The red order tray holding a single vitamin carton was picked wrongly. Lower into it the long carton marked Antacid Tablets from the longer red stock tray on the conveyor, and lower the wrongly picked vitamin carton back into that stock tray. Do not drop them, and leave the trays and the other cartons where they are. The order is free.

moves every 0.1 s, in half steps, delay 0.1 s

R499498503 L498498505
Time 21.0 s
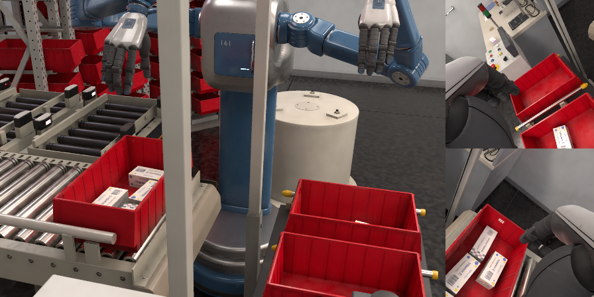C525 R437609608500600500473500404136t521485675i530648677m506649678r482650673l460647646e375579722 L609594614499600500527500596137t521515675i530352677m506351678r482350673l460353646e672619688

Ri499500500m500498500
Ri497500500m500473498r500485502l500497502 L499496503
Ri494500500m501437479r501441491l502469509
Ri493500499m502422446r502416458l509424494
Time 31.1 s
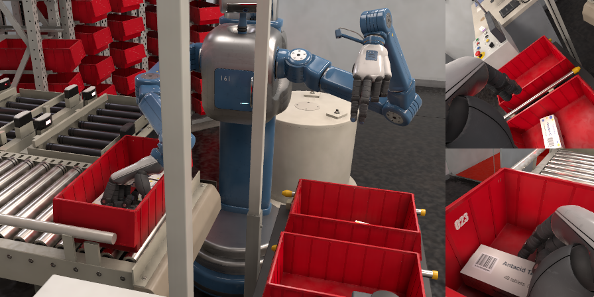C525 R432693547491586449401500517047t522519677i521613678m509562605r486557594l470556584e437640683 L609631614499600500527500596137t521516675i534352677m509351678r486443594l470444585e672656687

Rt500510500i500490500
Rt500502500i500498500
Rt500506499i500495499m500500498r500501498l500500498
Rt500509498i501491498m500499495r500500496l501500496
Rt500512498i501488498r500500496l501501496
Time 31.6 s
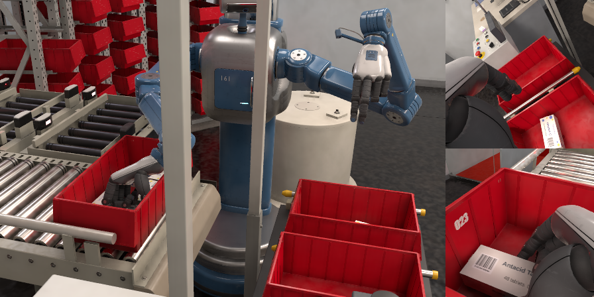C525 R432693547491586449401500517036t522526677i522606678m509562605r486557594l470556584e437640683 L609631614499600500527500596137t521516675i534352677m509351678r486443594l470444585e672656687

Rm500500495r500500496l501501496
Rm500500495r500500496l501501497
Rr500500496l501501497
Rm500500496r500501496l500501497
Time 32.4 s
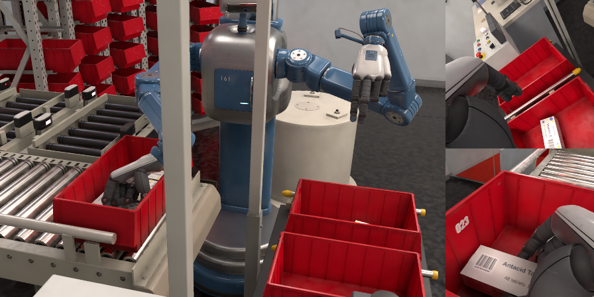C525 R432690547491585449401500517033t521529677i522605678m509561593r486558584l470558575e437639683 L608631613499600498527502596135t522513676i534359679m509354678r486443594l470444585e672656688

R500408506500498500500 L477496489489502506500t500490500i500503498m500511500e507496508
R503396508m500502498r499502498l500501499 L470494483489502506500t500490500i500504499m500511500e507492506
R512390508500494500500 L462494478489502506500t500490499i500507499m500511500e499494498
R525392514502490499500e512460504 L459494475488504509500t500490500i500510500m500510500
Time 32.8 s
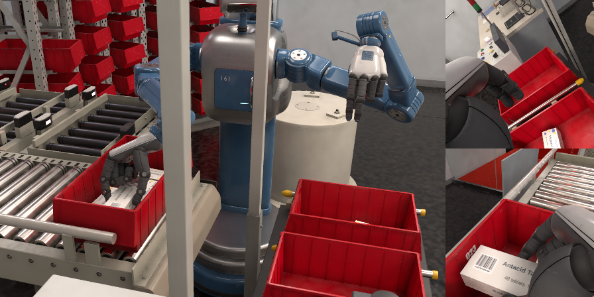C525 R432672547492585449401500516033t521529677i522605678m509563590r486559581l469559573e437629684 L604631610496600492528509596111t522499677i533366678m509368678r486443594l470444585e675653690

R539402520500482500500e491466505 L456494474488504509500t500497500i500510500m500505500
R558418525500474500500 L455496470490504508500t500497500i500505500m500504500
R573438530500468500500 L452494469492502507500t500501500i500499500m500501500
R583458533499464498500 L452494469494502507500t500492500i500502500m500505500r500500498l500500498
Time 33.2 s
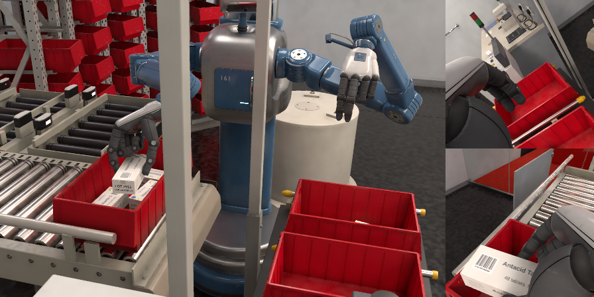C525 R441651551498586448400499503034t521529677i522605678m509564589r486560580l469560572e432620686 L595630603491599485530517594093t522491677i533378678m509377678r486443594l470444585e671655686

R588476536499462498500 L452494469496504506500t499500500i500502500m500501500r499500500l500500499
R590488535501460497500 L452494469495504504500t500498500i500501500m500501500
R592492534501460497500 L452492469495502504500i500501500m500498500r500500501l501500501
R590494535501460497500 L452492469498502505500
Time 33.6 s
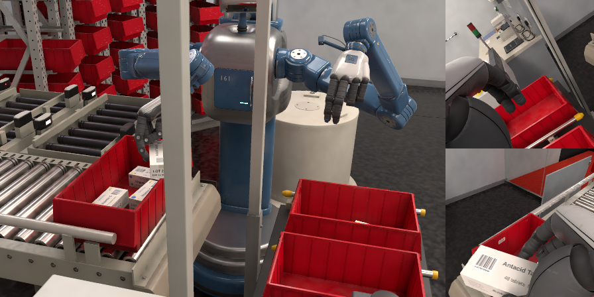C525 R458645557509585449402499480034t521529677i522605678m509564589r486560580l469560572e423617689 L586629596487598484531520593087t521488677i533379678m509380678r486443593l469444584e663657679

R590496537501460497500 L452494469500504504500
R588496536501460497500 L454494468500504504500
R592496534501460497500 L454494468499504503500
R592498534501460497500 L451492467501504502500
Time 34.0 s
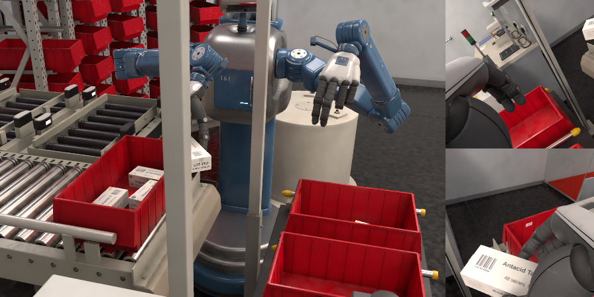C525 R481644565525586455413499450034t521529677i522605678m509564589r486560580l469560572e418617691 L574628588483597484533521592088t522488677i533379678m509379678r486443594l470444585e654657671

R592500534501460497500 L451492467503502503500
R591500532501460497500e510524492 L452494469501502504500
R592498534500460496500t502510498r500502499 L452496469501504502500
R594498534500460496500 L452496469501504502500
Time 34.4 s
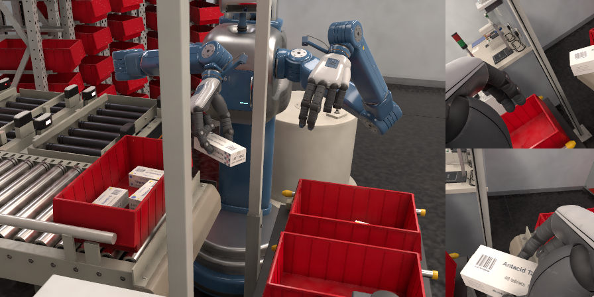C525 R501644572536586464431499428034t521529677i522605678m509564589r486560580l469560572e418619691 L564627580481597487535519592088t522488677i533379678m509379678r486443594l470444585e644656664

R586498532499464498500 L452502473501502504500
R579500528499468498500 L453512483501502502500
R565500525499472498500 L455522489501502502500
R548500521499478498500 L455528493
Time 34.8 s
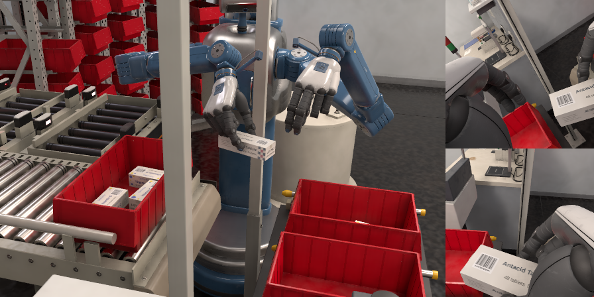C525 R520644578544586475452500412034t522529676i522605678m509564589r486561579l469560572e421621689 L554629574479597490538517591088t522488677i533379678m509379678r486443594l470444585e635655659

R531500514500486496500 L460534500
L463542509498502501500
R501498504499498498500 L470544516
L476540515
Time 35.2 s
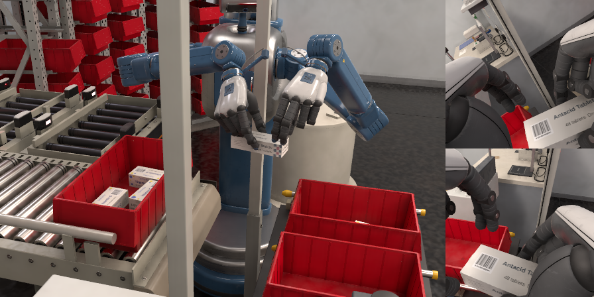C525 R528644581548586481462500408034t522529676i522605678m509564589r486561579l469560572e423622688 L545637573478597491538517591088t522488677i533379678m509379678r486443594l470444585e631660658

L479530512
L483522511
L488514509
hold
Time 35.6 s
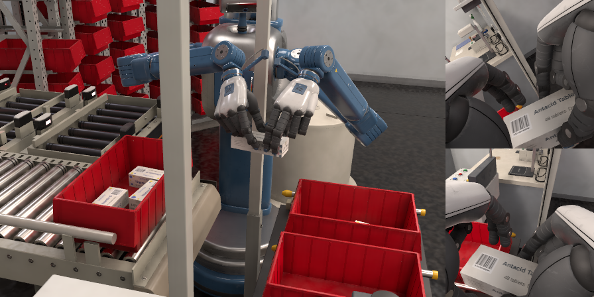C525 R528644581548586480462500407034t522529676i522605678m509564589r486561579l469560572e423622688 L541644575478597490539518591088t522488677i533379678m509379678r486443594l470444585e631665659

L499498503
hold
hold
hold
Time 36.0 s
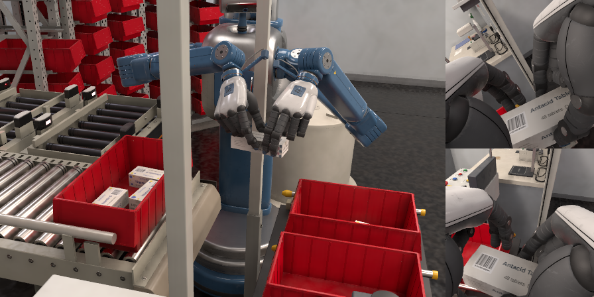C525 R528644581548586480462500407034t522529676i522605678m509564589r486561579l469560572e423623688 L541645575478597491539517591088t522488677i533379678m509379678r486443594l470444585e631665660

hold
L496494506
hold
L498494505
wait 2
Lm500501500
